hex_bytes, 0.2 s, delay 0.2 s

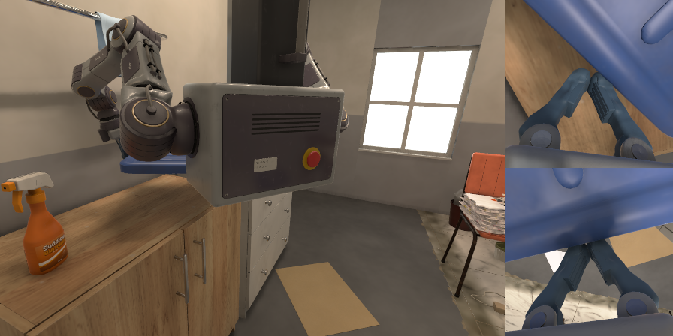R -94 203 960, -14 99 -1, -10 0 99, 0. L -396 202 802, 21 96 17, 59 1 -80, 0. Base. Camera 1204, 1 28 96, 100 -3 0

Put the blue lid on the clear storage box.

74C8055DB80B8097D1FFF9688BD64E80C7FA7D5FFF800800800
